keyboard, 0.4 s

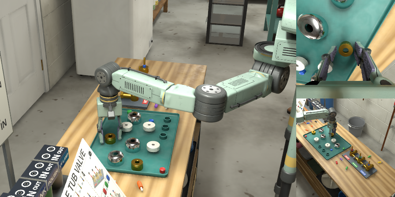R -127 838 1276, 0 100 0, -99 0 -17, 52. Camera 869, 1 47 88, 100 -1 0

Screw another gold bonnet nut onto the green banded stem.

> x46
